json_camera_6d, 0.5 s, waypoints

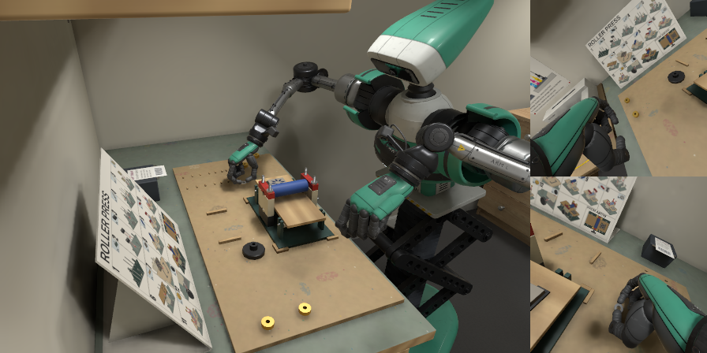R -71 25 1184, 8 96 25, -94 16 -31, 5, tips 18 32 107, 18 59 108, 6 45 63, -10 43 56, -22 41 51. L 184 115 697, -2 88 47, 93 -16 32, 12, tips 17 -28 107, 17 -66 108, 7 -43 74, -10 -40 66, -21 -39 59. Base. Camera 1415, 1 -88 -47
{"right": {"position": [-0.071, 0.025, 1.184], "rotation": [0.338, 0.212, -0.917, -0.937, 0.160, -0.309], "gripper": 0.005, "thumb": [0.018, 0.032, 0.107], "index": [0.018, 0.059, 0.108], "middle": [0.006, 0.045, 0.063], "ring": [-0.010, 0.043, 0.056], "little": [-0.022, 0.041, 0.051]}, "left": {"position": [0.184, 0.115, 0.697], "rotation": [-0.359, -0.447, 0.819, 0.933, -0.156, 0.324], "gripper": 0.012, "thumb": [0.017, -0.028, 0.107], "index": [0.017, -0.066, 0.108], "middle": [0.007, -0.043, 0.074], "ring": [-0.010, -0.040, 0.066], "little": [-0.021, -0.039, 0.059]}, "base": [0.000, 0.000, 0.000]}

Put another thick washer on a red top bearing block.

{"right": {"position": [-0.039, -0.002, 1.075], "rotation": [0.339, 0.213, -0.916, -0.937, 0.160, -0.309], "gripper": 0.000, "thumb": [0.018, 0.036, 0.104], "index": [0.019, 0.052, 0.104], "middle": [0.006, 0.045, 0.063], "ring": [-0.010, 0.044, 0.055], "little": [-0.021, 0.041, 0.051]}, "left": {"position": [0.184, 0.115, 0.697], "rotation": [-0.359, -0.447, 0.819, 0.933, -0.156, 0.324], "gripper": 0.013, "thumb": [0.017, -0.028, 0.107], "index": [0.017, -0.066, 0.108], "middle": [0.007, -0.043, 0.074], "ring": [-0.010, -0.040, 0.065], "little": [-0.020, -0.039, 0.059]}, "base": [0.000, 0.000, 0.000]}
